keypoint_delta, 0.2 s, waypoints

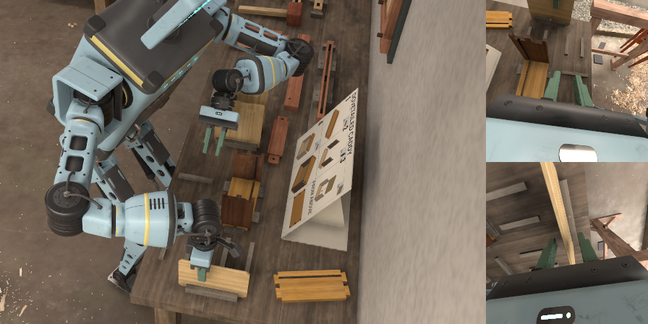R -4 1296 859, 1 100 0, -17 0 -98, 40. L 1 1217 1209, -17 66 -74, -97 2 24, 26. Base. Camera 1391, 5 72 69, 100 -7 0

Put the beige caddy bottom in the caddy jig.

R500500500493500462507500538 L500500500500500500500500500 B500500500
